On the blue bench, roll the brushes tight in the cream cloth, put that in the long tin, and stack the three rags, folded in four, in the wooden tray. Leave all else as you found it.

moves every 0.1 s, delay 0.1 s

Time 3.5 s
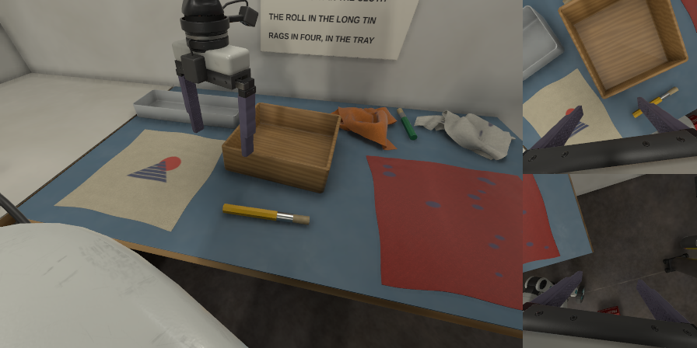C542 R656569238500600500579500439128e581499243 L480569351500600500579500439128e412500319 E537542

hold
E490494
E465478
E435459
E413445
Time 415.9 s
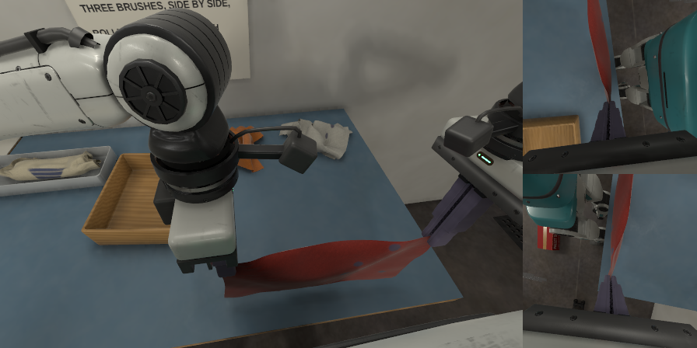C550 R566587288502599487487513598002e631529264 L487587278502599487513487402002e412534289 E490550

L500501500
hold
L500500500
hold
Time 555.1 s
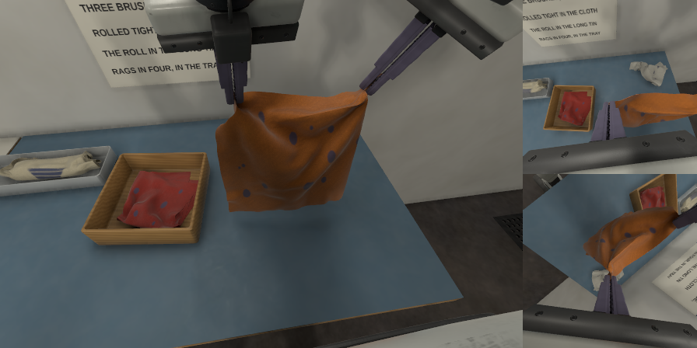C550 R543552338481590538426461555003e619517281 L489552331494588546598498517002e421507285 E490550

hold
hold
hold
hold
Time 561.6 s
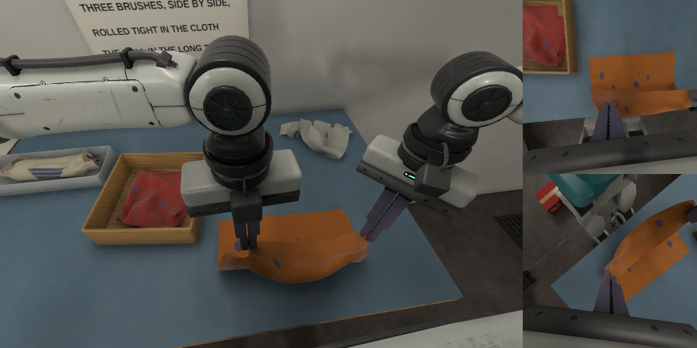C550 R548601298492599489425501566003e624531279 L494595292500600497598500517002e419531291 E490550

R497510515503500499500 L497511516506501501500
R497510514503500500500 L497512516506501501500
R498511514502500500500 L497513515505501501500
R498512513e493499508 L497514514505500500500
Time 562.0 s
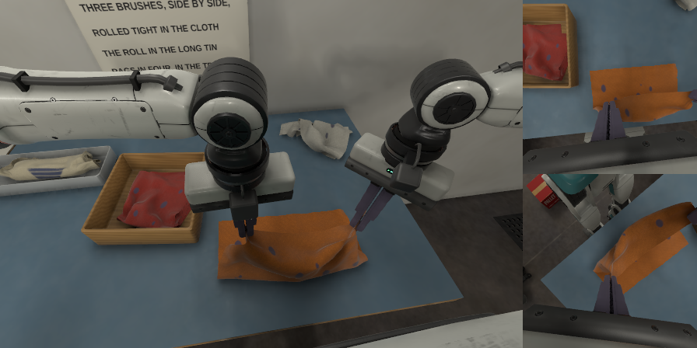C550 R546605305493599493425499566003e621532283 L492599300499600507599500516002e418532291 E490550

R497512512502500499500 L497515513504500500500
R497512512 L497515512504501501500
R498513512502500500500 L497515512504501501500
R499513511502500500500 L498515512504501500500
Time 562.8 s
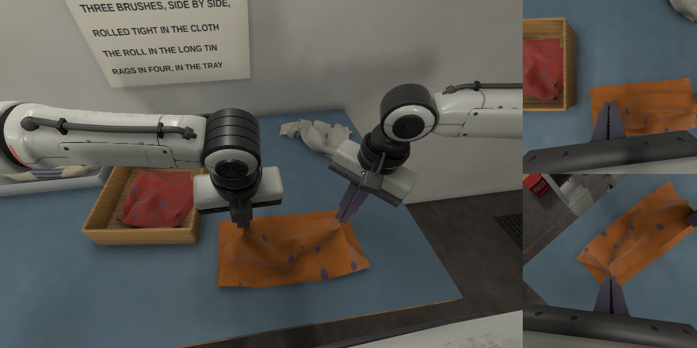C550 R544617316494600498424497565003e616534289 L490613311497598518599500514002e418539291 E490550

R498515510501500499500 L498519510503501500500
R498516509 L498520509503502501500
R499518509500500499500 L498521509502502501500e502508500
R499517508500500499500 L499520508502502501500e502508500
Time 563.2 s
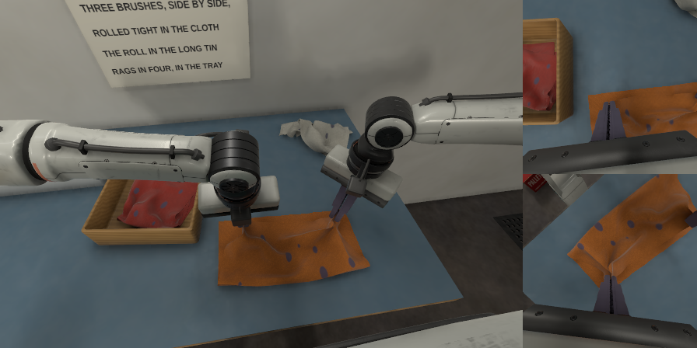C550 R544625320496600499424497565003e612538293 L489623316497597523599501511002e418544291 E490550

R499510504 L499513505e501504500
R499503501
hold
hold
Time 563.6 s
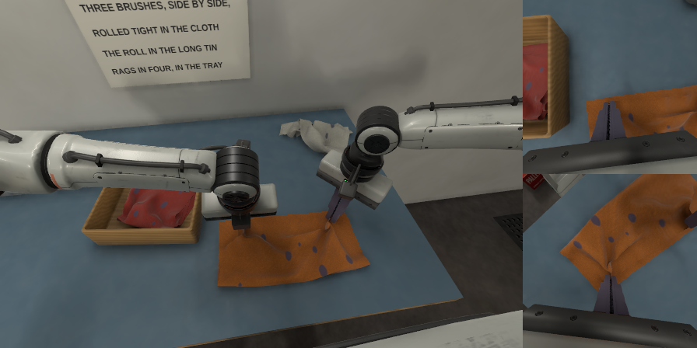C550 R543629322496600499424498565003e611539294 L489628318497597524600501510002e419545291 E490550

hold
R500502500501500499500 L500503500
R500504501501500498500 L500506501
R500505501500500498500 L500507501
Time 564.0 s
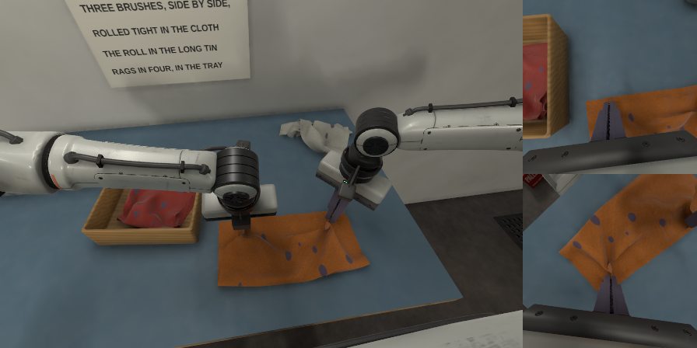C550 R543630322497600500424498565003e611539294 L489629318496597524600501510002e419545291 E490550

R501505501500500498500 L500506501
hold
R500501500500500499500
hold
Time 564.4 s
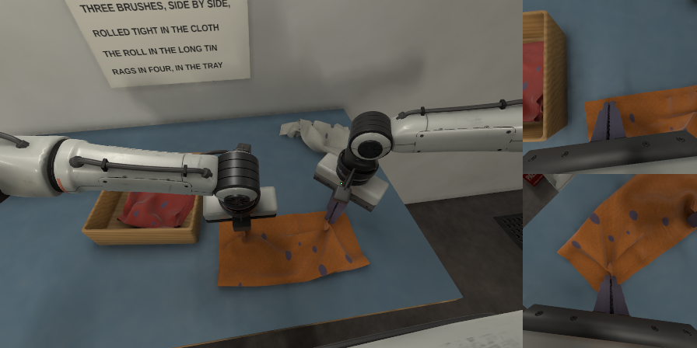C550 R543631323500600500424500565003e609539296 L489630318497597524600501510002e419547291 E490550

hold
R502501499500500500506 L498501500500500500510
R503501498500500500511 L496502500500500500512
R503501497 L495501500
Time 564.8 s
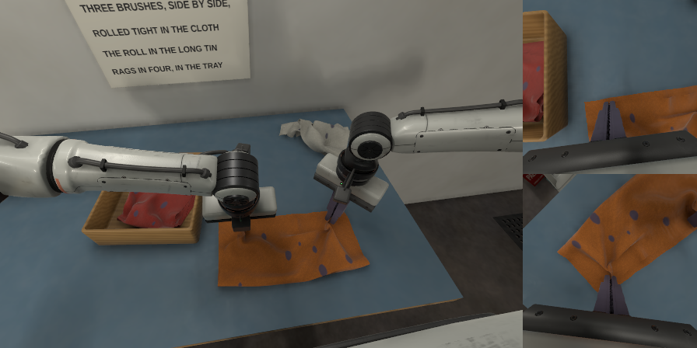C550 R544631322500600500424500565004e609539296 L488630318497597524600501510003e419547290 E490550

R503501498500500500507 L495501499500500500509
R503501498 L495501499
R504501497499500500507 L496501499500500500508
R504501497 L496501500
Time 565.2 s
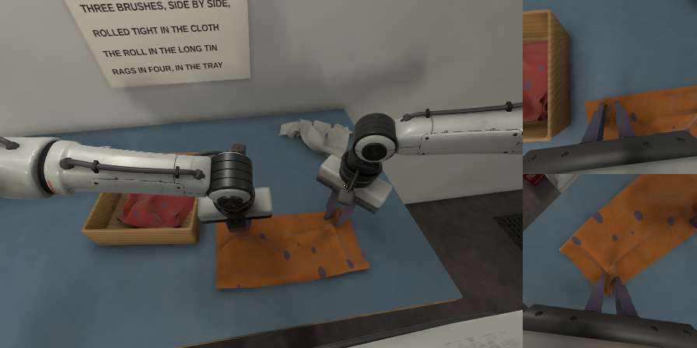C550 R545631321500600500424500565028e611539295 L487630318497597524600501509029e417547290 E490550

R503501498500500500507 L495501500499500500507
R504501497 L495501500
R504501497500500500507 L495501500500500500508
R504501498 L496501500
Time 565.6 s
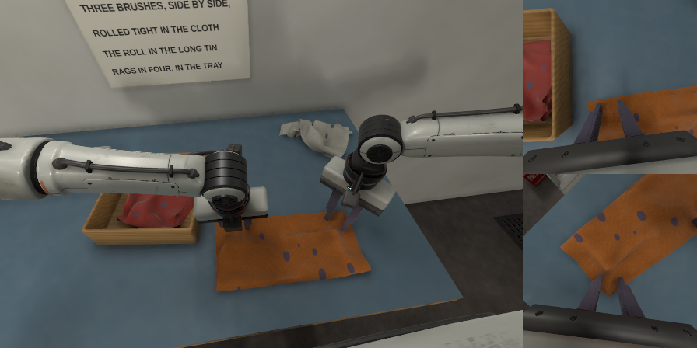C550 R546631320500600500424499565041e612539293 L485630318497597524600501509044e415547289 E490550

R503501498 L496501500
hold
L498501500
hold
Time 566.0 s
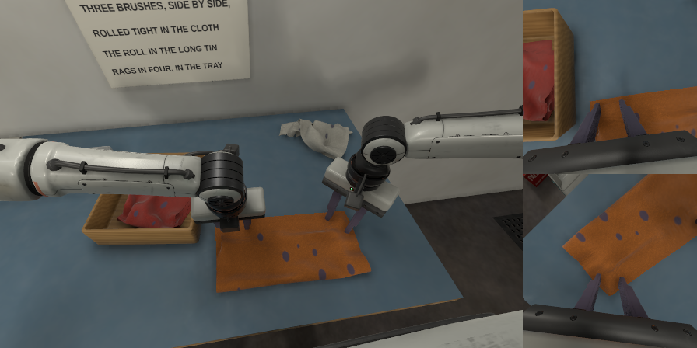C550 R547631319499600500424499565041e613539292 L484630318497597524600500509044e414546289 E490550

hold
R501494500 L499494500
R501487500 L499487500
R499483500e501491500 L500483500
R499484500 L501484500
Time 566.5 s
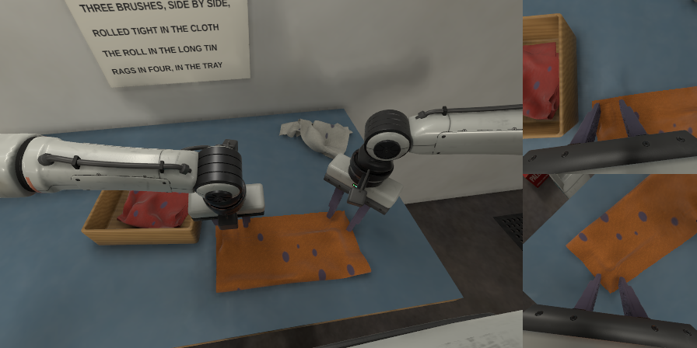C550 R547628319500600500424500565042e614538291 L483627318497597524600501509044e413545289 E490550

R500490500 L500490500
hold
hold
hold
R499498497500506500500 L502499501498508502500
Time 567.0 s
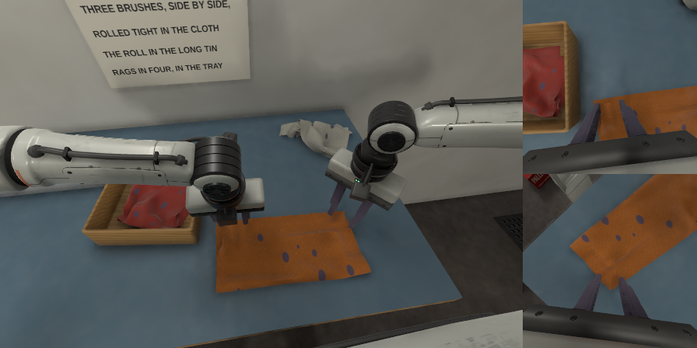C550 R547624319500600500424500565042e614536291 L483624318497597524600501509044e413543289 E490550

R499497493500512500500 L503498502497515503500
R499497492500514500500 L503497503497518503500
R499497491500514500500 L502498503496518503500
R499497491500514499500 L503498502496518503500
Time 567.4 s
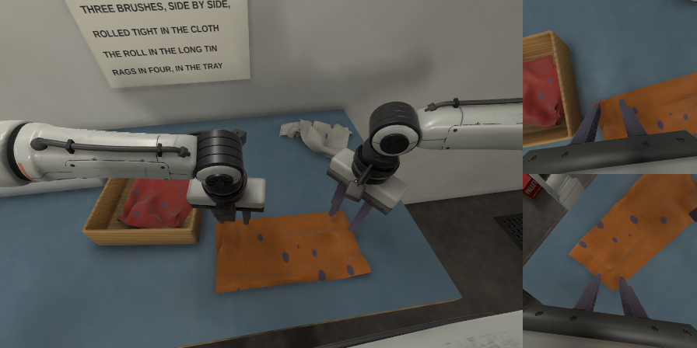C550 R547623317499600500435499576042e615536290 L484623318498598521599504491044e414542289 E490550

R498497492500513500500 L503498502497518503500e507493503
R497497492500513500500e500497500 L503498502497518503500
R498497492499514500500 L503497502496518503500
R497498492499514500500 L503498502496518502500
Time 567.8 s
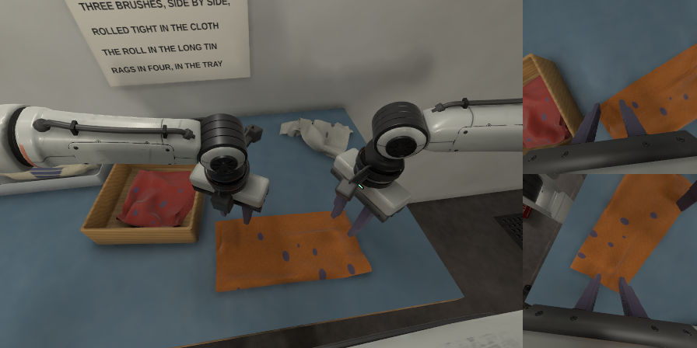C550 R546621313500600501452499588042e615535290 L486621319498599516593508463044e416538290 E490550

R497499492500513500500 L504500502497517502500
R497498492500513500500 L504499502497517502500
R497498492500513500500 L504498502497518501500
R497498493500513500500 L504498502497518501500
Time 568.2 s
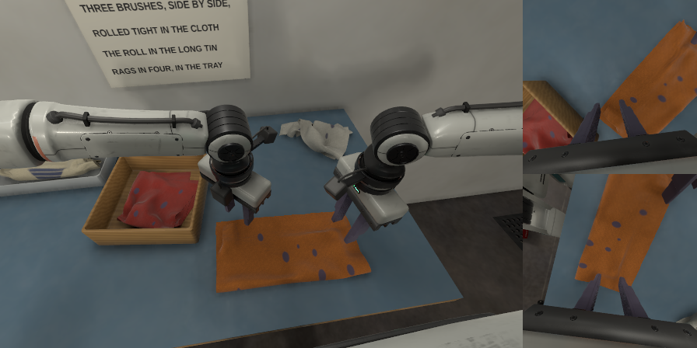C550 R545621309500600500472500596042e615536290 L487621320498599511579508439044e418538291 E490550

R496498493500513500500 L504499501497518501497
R496498493499513500500 L504499502498518501497
R496499493499513500500 L504499501498517501500
R496499493500513500500 L505499501497517501500
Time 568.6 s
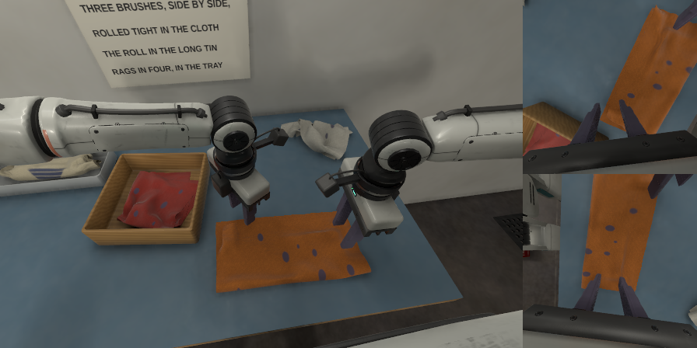C550 R543620306500600500492500600042e615536291 L489620321499600507558506419043e420539291 E490550

R496499494500513500500 L505500502497518501500
R496499494500513500500 L505500501498518500500
R496499494500513500500e497497503 L505500501498517500500e501500500
R495499494500513500500 L505499501498517500500e505499501
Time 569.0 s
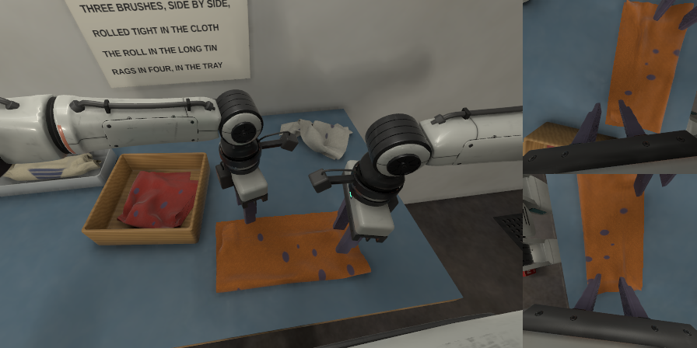C550 R541619303500600500512500599042e614536292 L491620321500600503534503406041e423539292 E490550

R495500494500513500500 L505499501498517500500e508501502
R495500494500513500500 L505500501498517500500e508501502
R495500494500512501500 L505501501498517500500e506501501
R494500495500512501500 L505500500498517499500e505502501
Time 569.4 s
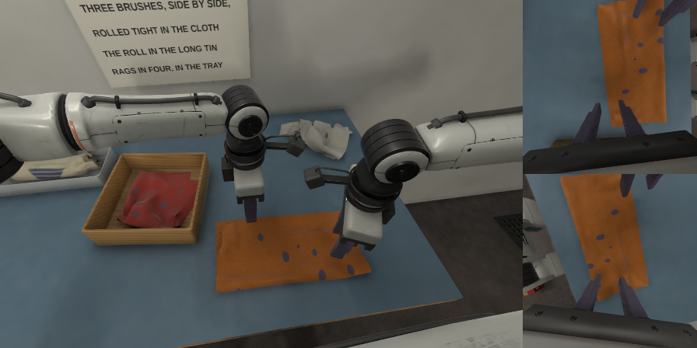C550 R539619301500600500532500595042e612535293 L494620322500600499508499400041e426539293 E490550

R494500495500513500500 L506500500498517499500e506501501
R494501494501513500500 L506501500498517499500
R494501495501512500500 L506501501498517499500
R493500495501512500500 L506501501498517499500
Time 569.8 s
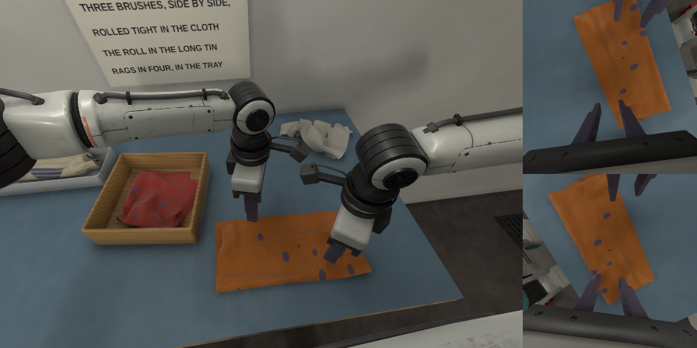C550 R537619298500600501550499586042e610536295 L496620322501600496482496402041e429540293 E490550

R492500495501512501500 L506501500498517499500
R492501495501512501500 L507501500498517498500
R492501494501513501500 L507501500498517498500
R492501495501513501500 L507501500499517498500
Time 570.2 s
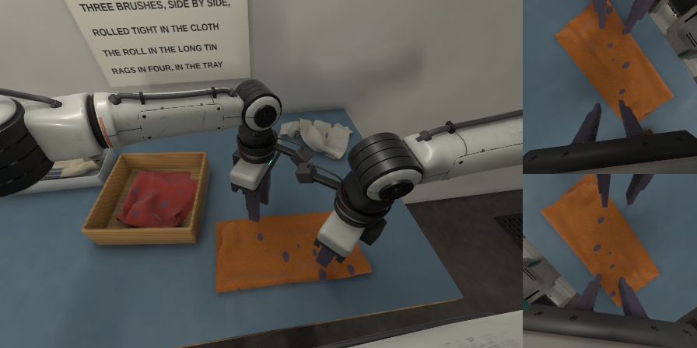C550 R533619296500600503566498575042e607537298 L499620322501600492456494410041e432542293 E490550

R492501495502512501500 L507501500499517498500
R491501495502512501500 L507502500499516498500
R491501495502512501500 L508502500498516498500
R491501495502512501500 L508501500498517498500e509499500
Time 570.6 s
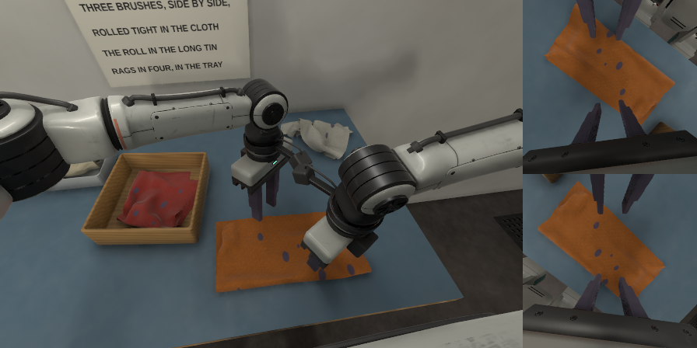C550 R529619294499600506579497561042e603538300 L502621322502599490434493425041e435543294 E490550

R491501496502512501500 L508501500499516498500
R490501496501512501500e488500508 L508502500499516498500
R490502495502512502500 L508503499499516498500
R490502496502512502500 L508502499499516497500
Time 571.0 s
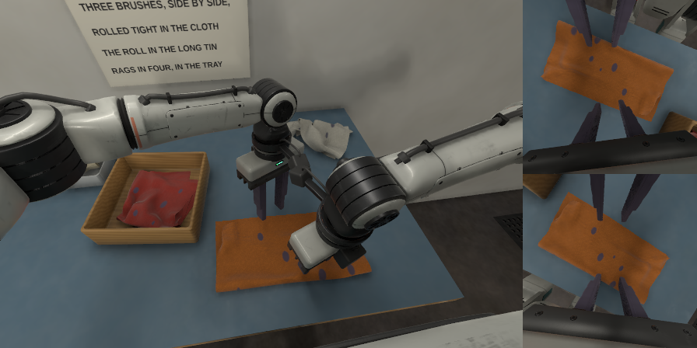C550 R525619292499600509589497545042e598539304 L506621322502599487417494444041e440543294 E490550

R490502496502512502500 L508502500499516497500
R489502496502512502500 L508503499499516497500
R489502496502511502500 L509503499499516497500
R489502496502511502500 L509502499499516497500e511500499
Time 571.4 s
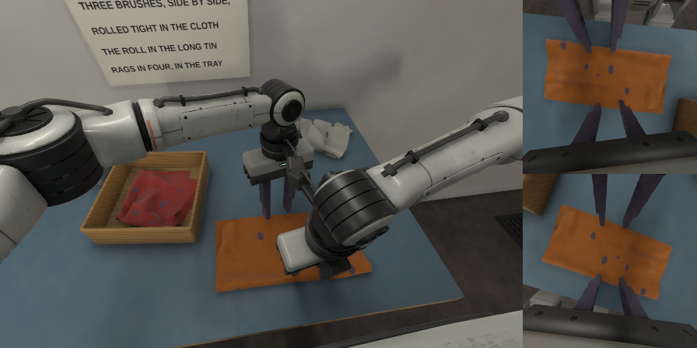C550 R521620290498599512596498527042e592541307 L509622321502599484406497467041e444545293 E490550

R489502496502511502500 L508502499499515498500
R493502498 L505502500500509498500
R498501500501502500500
R500500500
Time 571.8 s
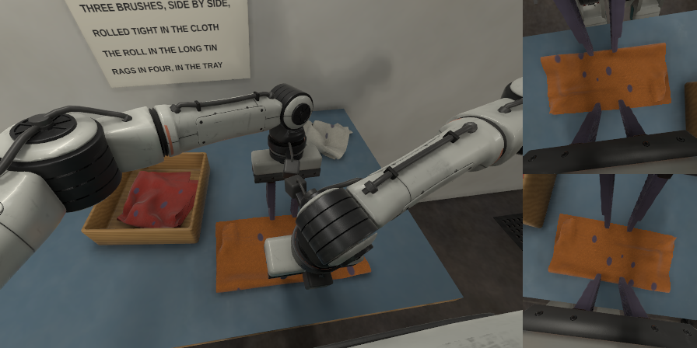C550 R516622289498599515599500513042e585544309 L513624321502598482401500487041e448547293 E490550

hold
R500501500 L500501500
R501506500 L499505500500501501500
R501512500499501500500 L499509501500502501500
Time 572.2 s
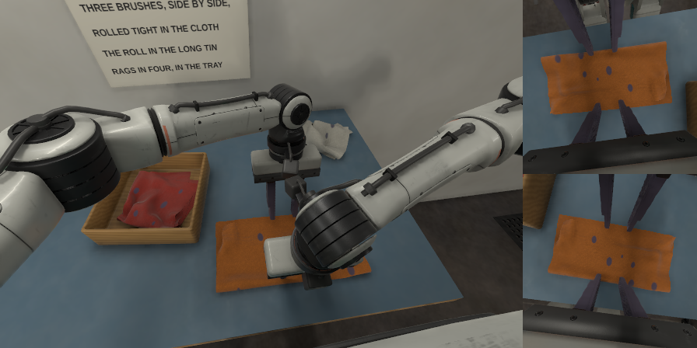C550 R516622289498599516599500513042e585545309 L513624321503598483401501487041e448547293 E490550

R501514500499502500500 L500511501500502500500
R501514500500502500500 L500512501500502500500
R500514500501502500500 L499512501500502500500
R500513500500502500500 L499510501500503500500
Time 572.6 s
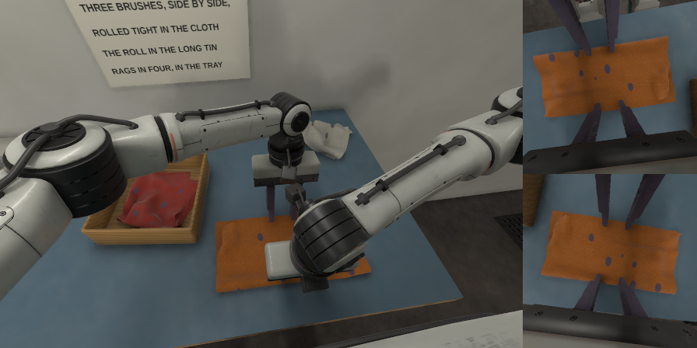C550 R517628288499599515599500510042e585548309 L512628322501598482401500490041e450549292 E490550

R501508500 L499506501
hold
hold
R500502500500500500500
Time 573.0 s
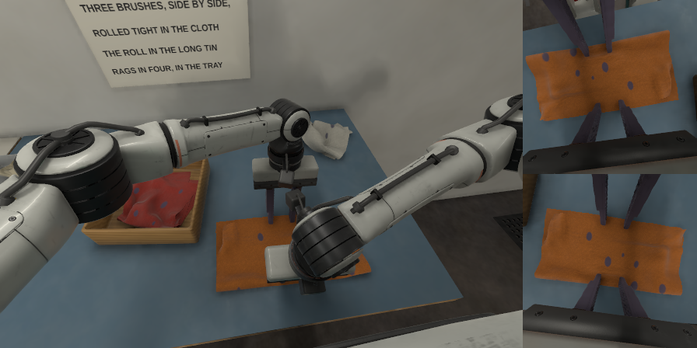C550 R517631289499599515600500509042e585551308 L512631322501598482400500493041e450551292 E490550

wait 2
R501502500500500500496 L500501500500500500496
hold
R500502500500500500496 L500501500500499500496
L500501500500499500497
hold
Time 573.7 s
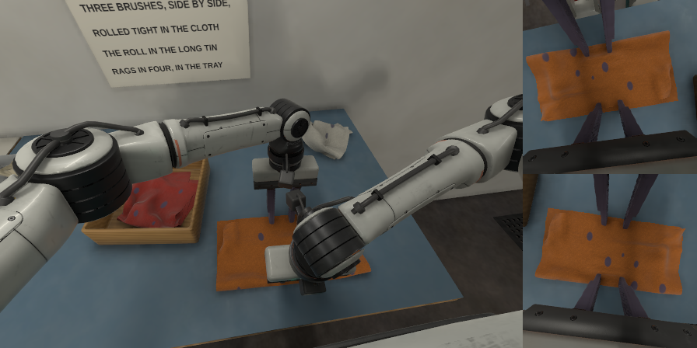C550 R517631289499599516600500508042e585551308 L512631322501598483400500492037e450551292 E490550

R501502500500500500497
L500501500500500500490
hold
L500501500500500500510
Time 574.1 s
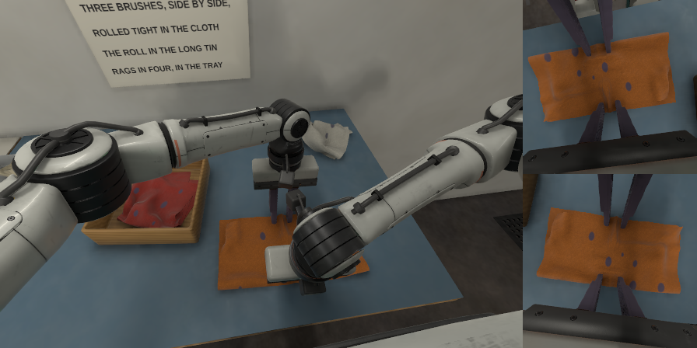C550 R517631289499599516600500508035e585551308 L512631322501599483400500492026e450551292 E490550

R500502500500500500496 L500501500500500500504
hold
R500502500500500500497
hold
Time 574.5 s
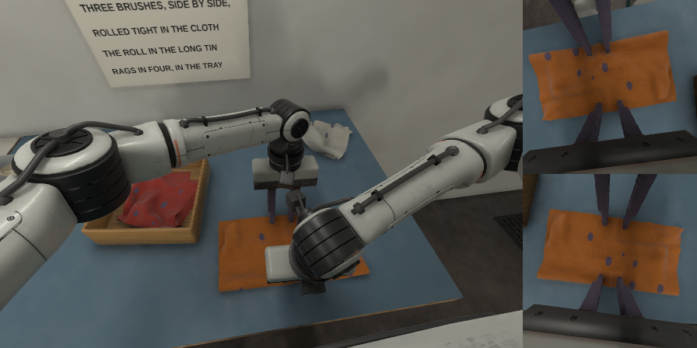C550 R517631289499599516600500508028e585551308 L512631322501599483400500492034e450551292 E490550

L500501500499500500497
hold
hold
hold
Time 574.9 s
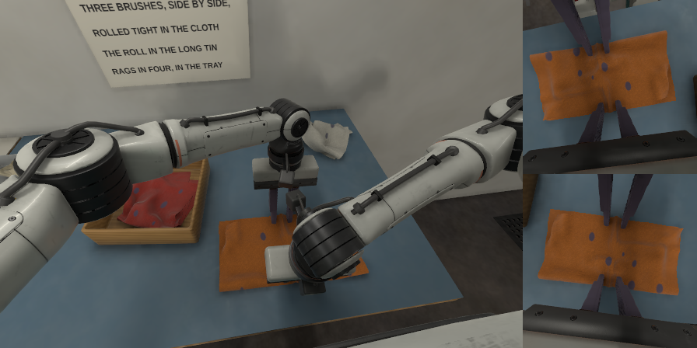C550 R517631289499599516600500508028e585551308 L512631322501598482400500492027e450551292 E490550

R501502500500500500496 L500502500500500500496
hold
R500502500500500500496
hold
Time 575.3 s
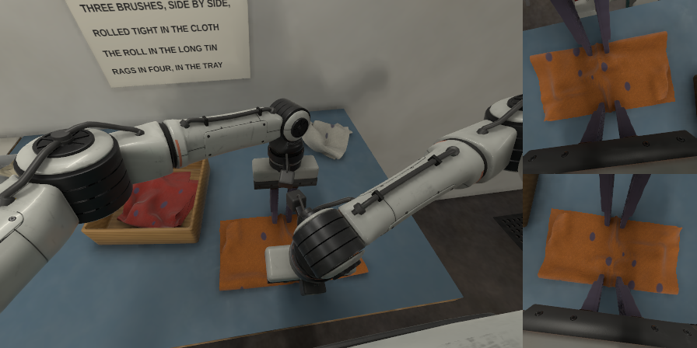C550 R517631289498599516600500508028e585551308 L512631322501598483400500493023e450551292 E490550

hold
R501502500499500500497
hold
hold
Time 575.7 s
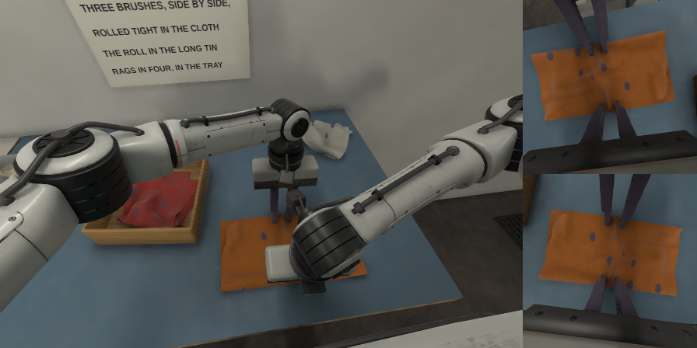C550 R517631289498599516600500508021e585551308 L512631322501598483400500493023e450551292 E490550

R500502500500500500496 L500501500500500500496
hold
L500502500500500500496
L499501500500499500497
